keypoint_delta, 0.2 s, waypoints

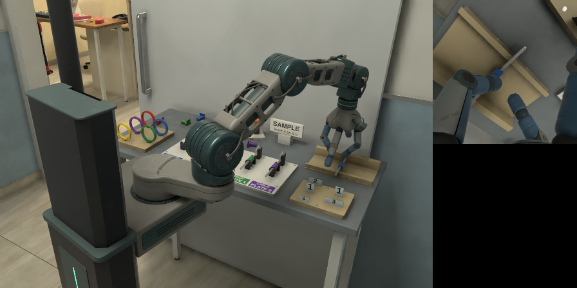R 409 610 1150, -2 100 0, -86 -1 52, 20, tips 0 -19 157, 124 0 139, 0 20 157, -124 0 138. Base. Camera 682, 0 45 89, 100 -1 0

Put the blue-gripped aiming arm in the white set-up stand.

R518504504500500502508501498t500500500i500500500m500498500r500500500 B500500500
